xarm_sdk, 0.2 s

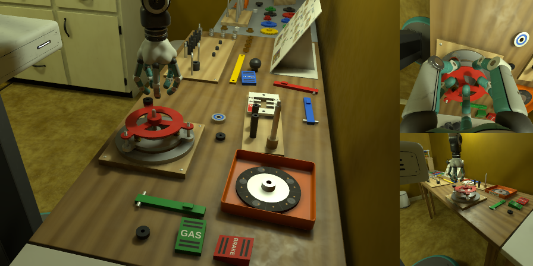R 441 231 143, 0 0 -100, 79 -61 0, 49, tips 0 -32 146, 31 -10 146, 19 26 146, -20 26 146, -31 -10 146. Camera 787 -616 613, -21 80 -56, 96 27 2
arm.set_servo_cartesian([441.2, 231.2, 143.3, 180.0, -0.1, 52.4])
arm.set_gripper_position(264)
arm.move_thumb(0.0, -32.2, 146.1)
arm.move_index(30.7, -10.0, 146.1)
arm.move_middle(19.3, 26.5, 146.4)
arm.move_ring(-19.5, 26.3, 146.4)
arm.move_little(-31.4, -9.9, 145.9)

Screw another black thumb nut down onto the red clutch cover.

arm.set_servo_cartesian([466.9, 231.6, 146.3, 180.0, 0.0, 61.4])
arm.set_gripper_position(263)
arm.move_thumb(0.0, -32.3, 146.1)
arm.move_index(30.9, -9.9, 146.0)
arm.move_middle(19.5, 26.6, 146.3)
arm.move_ring(-19.7, 26.4, 146.3)
arm.move_little(-31.7, -10.4, 145.8)
